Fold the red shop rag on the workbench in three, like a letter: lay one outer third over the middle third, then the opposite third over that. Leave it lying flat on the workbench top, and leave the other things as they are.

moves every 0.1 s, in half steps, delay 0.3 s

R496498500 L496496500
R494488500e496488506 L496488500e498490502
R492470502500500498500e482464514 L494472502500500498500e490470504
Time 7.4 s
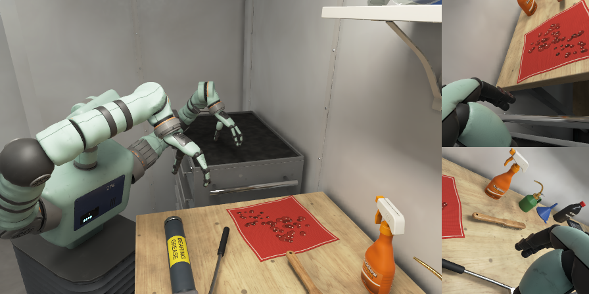C523 R481595426500600500585500447081t513490603i518589604m503590605e407567387 L506617534499600499415500553081t513510603i518411604m503410605e453618595

R490452504e476446520 L490456502e486450506
R490448502e480442522 L490448502e492442506
R496450500e484444520 L496448500e498442504
R502462496e490450516 L502458496e498448504
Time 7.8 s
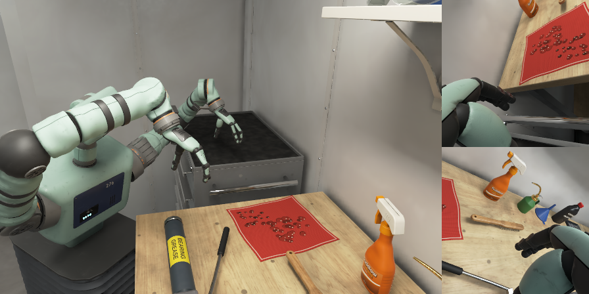C523 R480591426500600500585500447081t513490603i518589604m503590605e405563388 L505613534500600499415500553081t513510603i518411604m503410605e452615595

R506478494e494458510 L504474494e496456504
R506494494e500480506 L504492494500500502500
R500502496
hold
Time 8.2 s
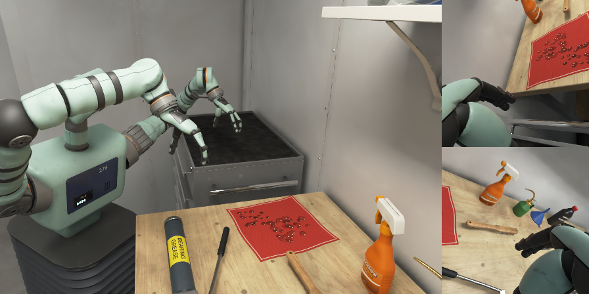C523 R480581426500600500585500447081t513490603i518589604m503590605e401550393 L505603535500600499415500553081t513510603i518411604m503410605e451602596

R498494498500500500500
hold
hold
R496498504502500500500
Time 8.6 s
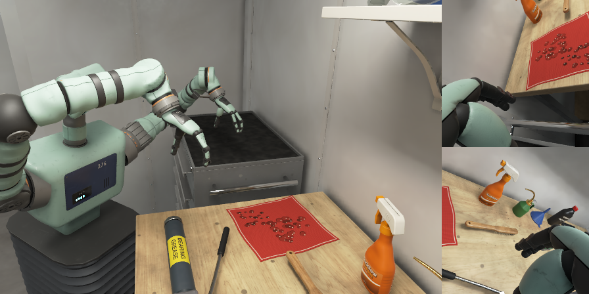C523 R481582425500600500585500447081t513490603i518589604m503590605e400548393 L506603534499600499415499553081t513510603i518411604m503410605e450599596

R500502508506498500500
R508508516512494500500e508506500
R512514526520492498500e510506500
R517518538528492498500e514512496
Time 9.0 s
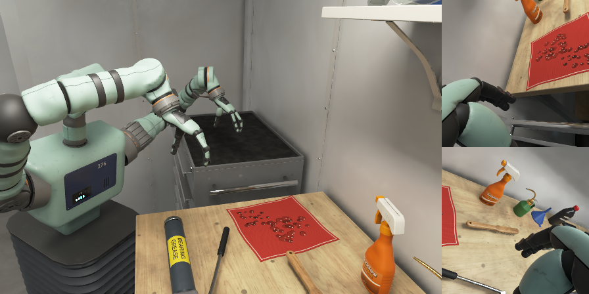C523 R481582426500600501585501447081t513490603i518589604m503590605e401548394 L505603534499600499415500553081t513510603i518411604m503410605e450599597

R521520550538492497500e520518494
R525520560546492497500e522522492
R527516568556494495500e524526492
R529508576566496495500e526530490
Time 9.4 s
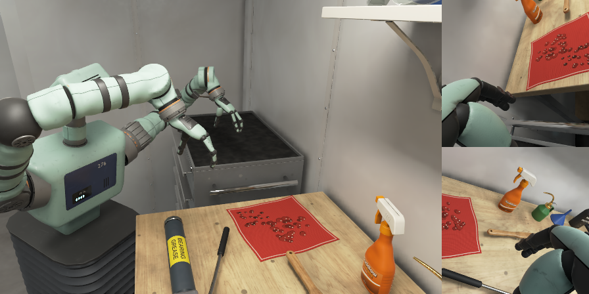C523 R485586434500598519588509453081t513490603i518589604m503590605e403549393 L506603534499600499415500553081t513510603i518411604m503410605e450599597

R533498577576500497500e530536488
R539482573584508497500e530538488
R545468565592516499500e532544488
R553454547602522500500e534548487
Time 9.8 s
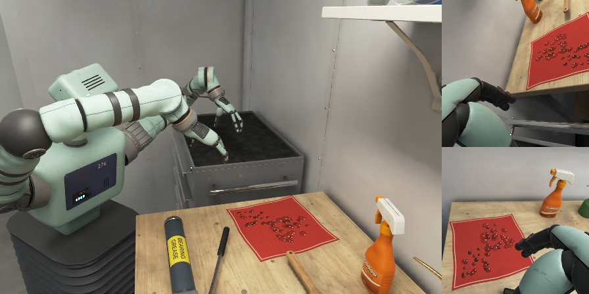C523 R492589451501581559590525464081t513490603i518589604m503590605e408554391 L506603534499600499415500553081t513510603i518411604m503410605e450599597

R564444519608532502500e530550486
R576442485612542506500e532554488
R585450449614550510500e530556490
R591470409614558514500
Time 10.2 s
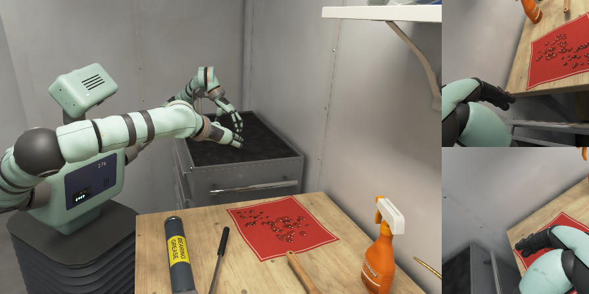C523 R504580465513523596586546477081t513490603i518589604m503590605e414563389 L506603534499600499415500553081t513510603i518411604m503410605e450599597

R590500377616566522500
R584534365625570532500
R572568383631566544500
R559594423639556552500e541542547
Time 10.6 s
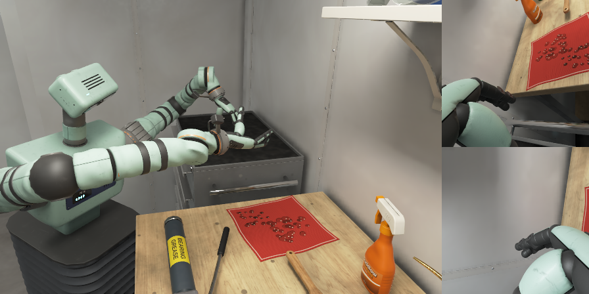C523 R525569449551449570575566494081t513490603i518589604m503590605e420574386 L506603534499600499415500553081t513510603i518411604m503410605e450599597

R541610463643550552500e539532561
R522610484639550546500e537530563
R508604482629556542500e529528560
R496588468619558540500e523524548
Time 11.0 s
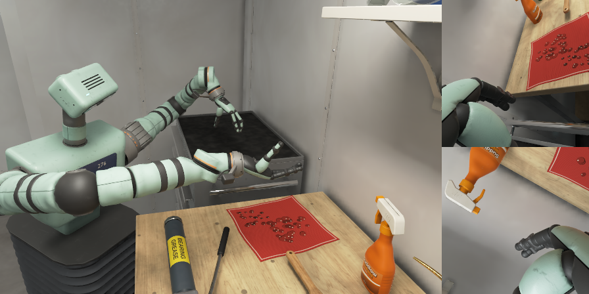C523 R542586424583449478556573539081t513490603i518589604m503590605e427585391 L506603534499600499415500553081t513510603i518411604m503410605e450599597

R487572458609558538500
R479566462599552538500
R472562476593546539500
R468558494587540537500
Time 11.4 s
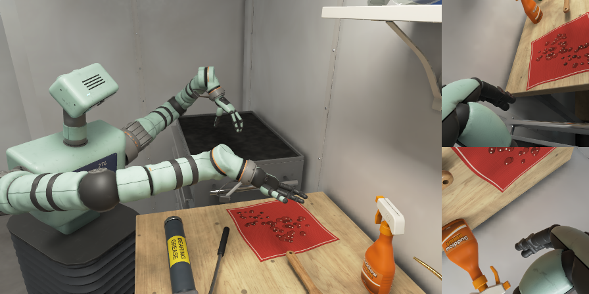C523 R543611417565523428564535568081t513490603i518589604m503590605e433591402 L506603534499600499415500553081t513510603i518411604m503410605e450599597

R466552509579532535500
R468540516568526531500
R470532518560520527500
R472522520550516521500
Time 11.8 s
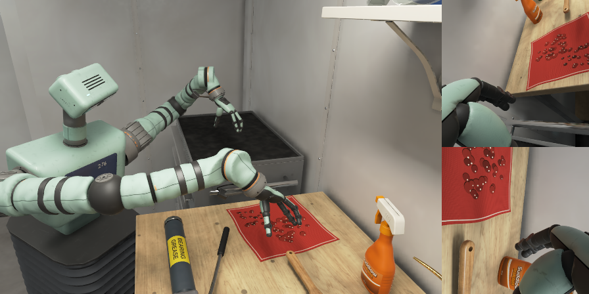C523 R537627414527582449580510559081t513490603i518589604m503590605e436596406 L506603534499600499415500553081t513510603i518411604m503410605e450599597

R476514516540512517500
R480508512530510514500
R484504510520506508500
hold
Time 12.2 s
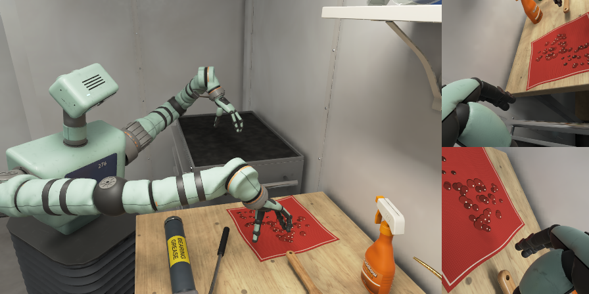C523 R531634420505599487587502549081t513490603i518589604m503590605e437600410 L506603534499600499415500553081t513510603i518411604m503410605e450599597

R492498500502500500500
hold
hold
hold
